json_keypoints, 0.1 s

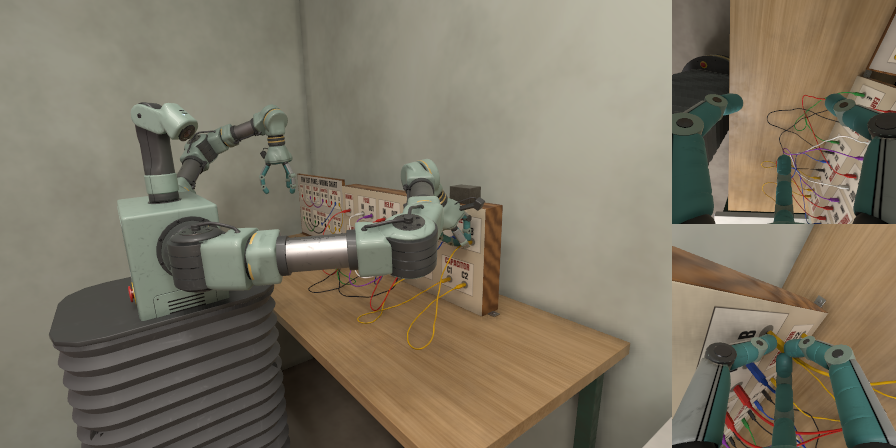R 689 -250 1032, 63 -1 -78, -78 1 -63, 8, tips 0 -17 147, 8 4 143, -8 5 143. L 444 342 1151, 5 4 -100, 74 67 7, 94, tips 0 55 146, 48 -28 147, -48 -27 147. Base. Camera -68 -887 1330, 49 84 -24, 85 -52 -6
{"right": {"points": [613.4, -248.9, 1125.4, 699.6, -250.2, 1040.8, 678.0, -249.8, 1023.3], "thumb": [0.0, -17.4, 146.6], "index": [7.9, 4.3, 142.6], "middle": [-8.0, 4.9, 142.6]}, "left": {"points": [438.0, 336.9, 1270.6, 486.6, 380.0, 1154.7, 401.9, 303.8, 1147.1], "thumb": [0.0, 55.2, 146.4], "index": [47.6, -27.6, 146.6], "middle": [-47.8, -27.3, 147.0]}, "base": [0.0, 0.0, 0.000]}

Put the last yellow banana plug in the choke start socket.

{"right": {"points": [624.0, -249.6, 1127.9, 707.5, -250.9, 1041.2, 692.0, -250.6, 1028.6], "thumb": [0.0, -17.6, 146.6], "index": [-1.2, 0.0, 137.5], "middle": [1.0, 1.0, 137.5]}, "left": {"points": [438.9, 337.0, 1270.2, 487.5, 380.2, 1154.3, 402.6, 303.7, 1146.7], "thumb": [0.0, 54.5, 146.3], "index": [47.8, -27.3, 146.5], "middle": [-48.1, -27.4, 147.0]}, "base": [0.1, 0.0, 0.000]}
